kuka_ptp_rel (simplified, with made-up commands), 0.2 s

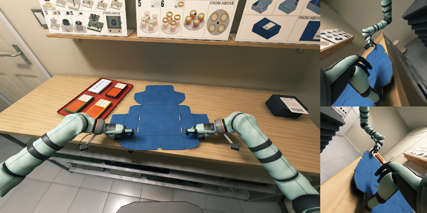R joints 20 42 -12 112 113 -82 -26, 414 -152 30, 7 35 -93, 16 92 36, 34, tips 13 6 92, 13 68 92, 5 37 62. L joints 26 55 -26 112 116 -64 -33, 414 149 29, 6 -35 -94, -16 92 -35, 34, tips 11 -5 92, 13 -68 91, 6 -37 62. Torso joints 244. Base. Head 0 39. Camera 142 0 512, 70 -1 -72, -1 -100 0

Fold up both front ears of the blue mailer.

R: PTP_REL {A1 0.57, A2 -0.85, A3 0.76, A4 0.29, A5 1.87, A6 1.18, A7 -0.30}
R: GRIP(25.6)
R: SET_thumb({thumb_x -0.2, thumb_y 2.5, thumb_z -1.1})
L: PTP_REL {A1 -0.50, A2 -1.01, A3 1.85, A4 0.52, A5 2.49, A6 1.03, A7 -1.70}
L: GRIP(25.4)
L: SET_thumb({thumb_x 0.6, thumb_y -0.5, thumb_z -1.0})
